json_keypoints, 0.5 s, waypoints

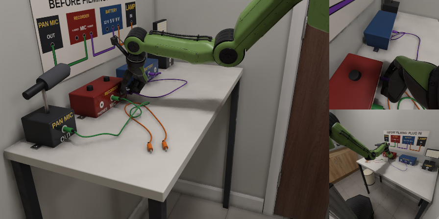R 590 -390 25, 48 20 -86, -40 -82 -41, 0, tips 15 39 105, 18 58 107, 6 45 63, -10 43 56. Base. Camera 390 610 419, 5 -91 -41, -100 -5 -2
{"arm": {"points": [533.0, -413.6, 127.8, 594.2, -381.4, 29.2, 586.2, -397.8, 20.9], "thumb": [14.8, 38.5, 104.6], "index": [18.4, 58.1, 107.0], "middle": [6.5, 44.5, 63.2], "ring": [-9.8, 43.4, 56.0]}, "base": [0.0, 0.0, 0.000]}

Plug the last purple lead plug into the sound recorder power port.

{"arm": {"points": [532.0, -416.0, 129.5, 590.2, -381.9, 29.7, 583.6, -399.1, 21.9], "thumb": [20.7, 58.4, 91.5], "index": [23.0, 38.9, 94.3], "middle": [6.5, 45.3, 63.5], "ring": [-9.8, 43.5, 56.1]}, "base": [0.0, 0.0, -0.001]}
